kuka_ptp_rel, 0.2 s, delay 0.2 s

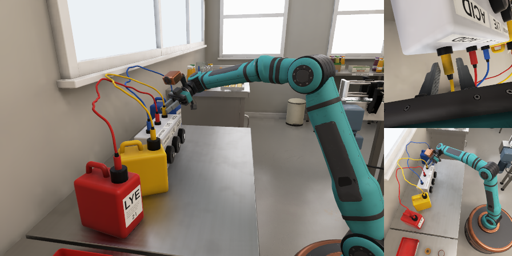R joints 15 22 82 65 83 -103, 898 -14 186, 24 87 -43, -96 27 0, 30. Camera 180 866 497, 52 -79 -34, -84 -54 -2

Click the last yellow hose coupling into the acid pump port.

PTP_REL {A1 2.57, A2 -0.14, A3 -1.83, A4 -0.58, A5 3.12, A6 0.71}
